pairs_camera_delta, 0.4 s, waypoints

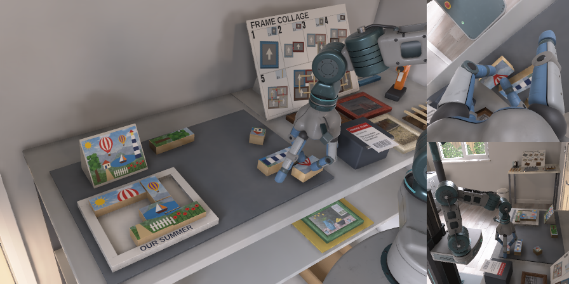R 233 46 983, -5 81 58, -66 -47 59, 20, tips 0 -19 156, 107 0 152, 0 20 156, -107 0 152. Camera 655, 5 -81 -58

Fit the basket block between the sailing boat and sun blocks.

position x=-78 y=-10 z=-44 rotation rx=-0.2 ry=-0.2 rz=+0.2 grip=-14 thumb thumb_x=+0 thumb_y=+10 thumb_z=-5 index index_x=+3 index_y=+0 index_z=-1 middle middle_x=+0 middle_y=-17 middle_z=-8 ring ring_x=-3 ring_y=+0 ring_z=-1
